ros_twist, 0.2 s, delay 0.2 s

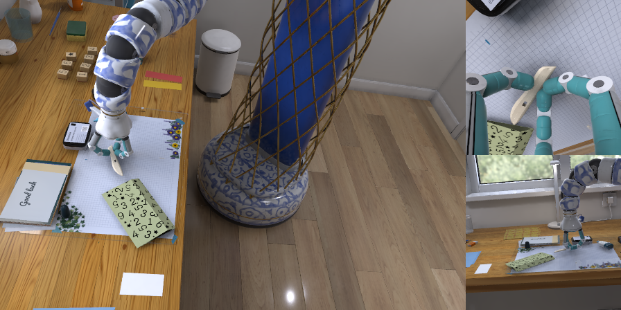R 818 -16 766, 0 0 -100, -93 36 0, 9, tips 0 -21 133, 7 5 133, -7 5 133. Camera 1243 619 1583, -60 -37 -71, -67 72 19

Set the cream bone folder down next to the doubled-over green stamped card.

twist: {linear: {x: 0.004, y: -0.002, z: 0.001}, angular: {x: 0.00, y: 0.00, z: 0.00}}
gripper: {position: 0.000}
thumb: {thumb_x: 0.000, thumb_y: 0.000, thumb_z: 0.000}
index: {index_x: 0.000, index_y: 0.000, index_z: 0.000}
middle: {middle_x: 0.000, middle_y: 0.000, middle_z: 0.000}
